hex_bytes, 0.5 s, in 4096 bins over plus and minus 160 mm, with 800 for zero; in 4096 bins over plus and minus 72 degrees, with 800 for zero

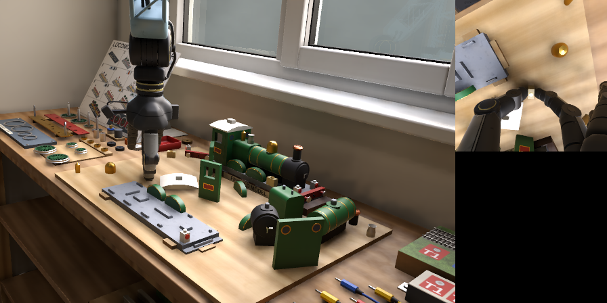R -160 362 968, -1 100 3, -26 -4 96, 11, tips 0 -18 176, 30 125 156, 0 16 178, -30 125 157. Camera 397, 2 30 95, 100 -7 0

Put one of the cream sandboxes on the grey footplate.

7FD7AA7998007FE838FFF8008867BB800772874800729796800781864
